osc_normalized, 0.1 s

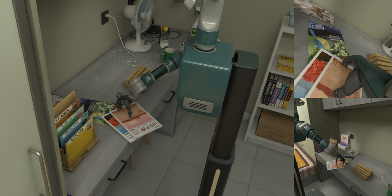R 428 -261 783, -6 8 -100, 80 -59 -10, 87, tips 15 -5 124, 24 98 125, 6 97 124, -10 40 66, -22 39 60. Base. Camera -4 965 1808, 20 -79 -58, -96 -28 6

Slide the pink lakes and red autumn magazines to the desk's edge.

[0.000, 0.000, 0.000, 0.000, 0.000, 0.000, -0.83, 0.000, 0.000, 0.000, 0.000, 0.000, 0.000, 0.000, 0.000, 0.000, 0.000, 0.000, 0.000, 0.000, 0.000, 0.000, 0.000, 0.000, 0.000]
